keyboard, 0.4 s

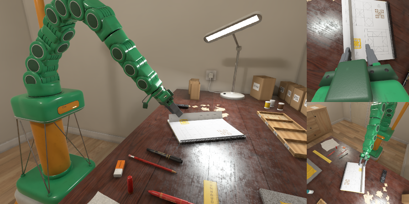R 111 282 704, 66 75 -7, 21 -28 -94, 46. Camera 1103, 0 30 95, 100 1 0

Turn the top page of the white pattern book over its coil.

> a6 f5 w16 k1 e4 l2 x28
